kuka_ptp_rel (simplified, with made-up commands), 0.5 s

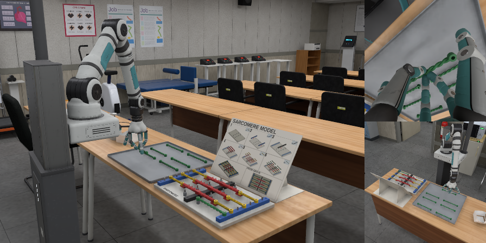R joints -38 40 120 0 20 32, 404 271 805, 0 0 -100, 100 10 0, 7, tips 0 -10 146, 94 -31 143, 7 10 146, -6 10 146, -94 -30 143. Torso joints 712. Base. Camera -332 -1441 1404, 50 83 -24, 86 -51 -1

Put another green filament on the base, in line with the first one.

PTP_REL {A1 13.78, A2 -4.47, A3 11.44, A4 -0.01, A5 -6.98, A6 -13.77}
GRIP(6.8)
SET_thumb({thumb_x 0.0, thumb_y -0.1, thumb_z 1.0})
SET_index({index_x -2.2, index_y 1.3, index_z 0.5})
SET_middle({middle_x 1.0, middle_y 0.8, middle_z 0.1})
SET_ring({ring_x 0.0, ring_y 0.8, ring_z 1.0})
SET_little({little_x 3.5, little_y 0.4, little_z 0.1})
